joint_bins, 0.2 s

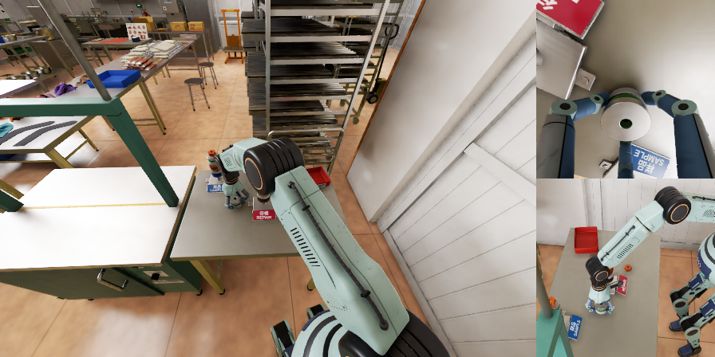R joints -13 52 70 -2 51 -57, 586 145 21, -1 0 -100, 31 95 0, 50, tips 0 -33 146, 29 17 146, -28 16 146. Torso joints 268. Base. Camera 49 182 718, 65 -24 -72, -35 -94 0

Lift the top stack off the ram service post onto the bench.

128 130 127 128 127 128 63 128 128 128 128 128 128 128 128 128 128 128 128 128
